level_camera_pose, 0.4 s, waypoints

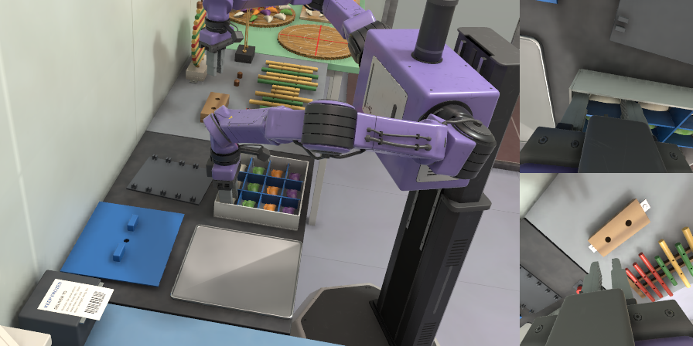R -61 764 1582, 0 100 0, 61 0 79, 18. L 6 904 1158, 12 99 -2, 16 0 99, 48. Base. Camera 926, 5 57 82, 100 -9 0
R485691646500600500561500579018 L501726539512599498516500599048 B500500500

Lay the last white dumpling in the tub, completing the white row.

R485691646499600500561500580018 L501724539512599498516500599049
